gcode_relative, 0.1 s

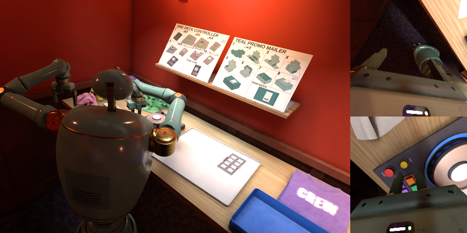R 518 25 96, 0 0 -100, 66 -75 0, 30. L 366 400 199, 0 0 -100, 0 -100 0, 110. Base. Camera -673 -365 826, 87 10 -49, 18 -98 11

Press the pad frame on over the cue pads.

T1 G91 G1 X-5.6 Y-22.1 Z4.9 A0.0 B-0.1 C-3.3 S69.9
